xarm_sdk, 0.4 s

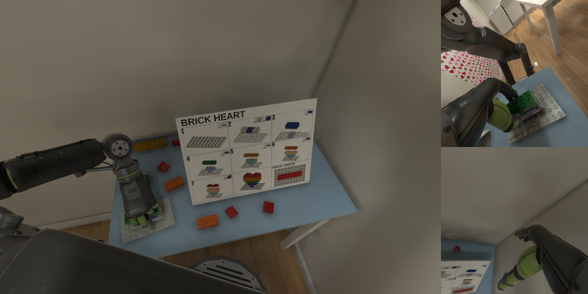R 585 -109 550, -1 0 -100, 100 0 -1, 96, tips 15 -12 123, 21 106 124, 4 106 125, -13 107 122, -28 104 102. L 220 292 61, -1 0 -100, 80 60 -1, 25, tips 15 -25 124, 24 -65 125, 7 -65 123, -10 -43 56, -21 -42 51. Base. Camera 94 20 651, 58 15 -80, 25 -97 0
right.set_servo_cartesian([585.0, -109.1, 549.7, -179.7, 0.2, 90.0])
right.set_gripper_position(850)
right.move_thumb(14.9, -12.0, 123.1)
right.move_index(21.1, 105.6, 124.2)
right.move_middle(3.9, 106.2, 125.3)
right.move_ring(-12.5, 106.7, 121.6)
right.move_little(-28.1, 104.4, 102.2)
left.set_servo_cartesian([220.2, 291.8, 61.0, -179.3, -0.2, 126.6])
left.set_gripper_position(222)
left.move_thumb(15.3, -24.9, 123.6)
left.move_index(24.0, -64.8, 125.1)
left.move_middle(6.6, -65.2, 123.2)
left.move_ring(-9.8, -42.9, 56.2)
left.move_little(-21.4, -41.9, 51.4)
base.move(0.0, 0.0, 0.0)

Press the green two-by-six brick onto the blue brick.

right.set_servo_cartesian([585.2, -109.0, 549.5, -179.7, 0.2, 90.0])
left.set_servo_cartesian([220.2, 292.5, 63.8, -179.3, -0.4, 126.7])
left.set_gripper_position(99)
left.move_thumb(16.4, -45.3, 118.7)
left.move_index(21.8, -54.7, 122.5)
left.move_middle(5.5, -57.0, 121.4)
left.move_ring(-9.9, -43.0, 55.7)
left.move_little(-21.2, -41.0, 50.9)
